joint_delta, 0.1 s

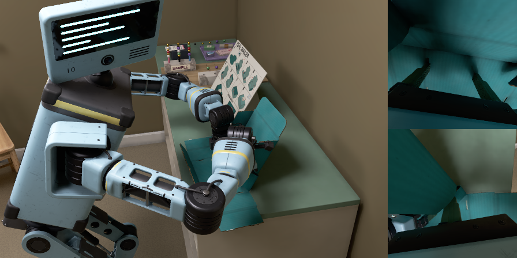R joints 106 37 -82 102 78 -68 58, 554 -96 81, 23 35 -91, 14 -94 -32, 0. L joints 101 20 -83 92 73 -91 72, 502 53 15, 0 0 -100, 0 -100 0, 102. Torso joints 387. Base. Camera 232 -1115 918, 12 84 -53, 98 -17 -5

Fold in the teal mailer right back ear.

R492459496460488507500501 L494500495498496505498501 B500500500
